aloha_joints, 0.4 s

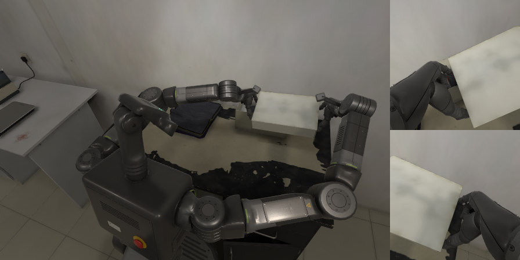R joints 103 60 -63 63 92 -70 1, 655 -441 229, 9 27 -96, 99 8 12, 69, tips 12 -9 123, 15 108 123, 7 44 74, -10 40 66, -21 39 59. L joints 113 -5 -85 66 58 -70 87, 642 -175 216, 15 -34 -93, -99 -9 -13, 64, tips 15 8 123, 15 -98 126, 6 -43 74, -10 -40 66, -22 -39 60. Torso joints 150. Base. Camera -145 -368 870, 59 40 -70, 47 -88 -10
[1.966, -0.079, -1.484, 1.147, 1.004, -1.215, 1.515, 0.66, 0.015, 0.008, 0.123, 0.015, -0.098, 0.126, 0.006, -0.043, 0.074, -0.010, -0.040, 0.066, -0.022, -0.039, 0.060, 1.790, 1.039, -1.106, 1.099, 1.613, -1.224, 0.018, 0.72, 0.012, -0.009, 0.123, 0.015, 0.108, 0.123, 0.007, 0.044, 0.074, -0.010, 0.040, 0.066, -0.021, 0.039, 0.059, 0.150, 0.000, 0.000, 0.000]

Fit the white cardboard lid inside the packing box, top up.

[1.966, -0.082, -1.483, 1.147, 1.005, -1.212, 1.514, 0.65, 0.019, 0.008, 0.123, 0.017, -0.095, 0.127, 0.006, -0.043, 0.074, -0.010, -0.040, 0.066, -0.021, -0.039, 0.059, 1.790, 1.037, -1.107, 1.103, 1.614, -1.222, 0.024, 0.72, 0.016, -0.008, 0.123, 0.017, 0.111, 0.120, 0.007, 0.044, 0.073, -0.010, 0.041, 0.066, -0.021, 0.039, 0.059, 0.150, 0.013, 0.012, 0.004]
